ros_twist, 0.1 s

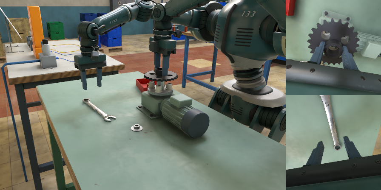R 623 -214 99, 0 0 -100, 99 13 0, 51. L 398 -69 163, 1 -1 -100, 0 100 -1, 42. Base. Camera 885 651 405, -46 -81 -37, -87 49 1

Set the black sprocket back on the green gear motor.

right_twist: {linear: {x: 0.000, y: 0.000, z: 0.000}, angular: {x: 0.00, y: 0.00, z: 0.00}}
right_gripper: {position: 0.051}
left_twist: {linear: {x: 0.003, y: 0.001, z: -0.063}, angular: {x: 0.00, y: 0.00, z: 0.00}}
left_gripper: {position: 0.032}
cmd_vel: {linear: {x: 0.000, y: 0.000}, angular: {z: 0.00}}
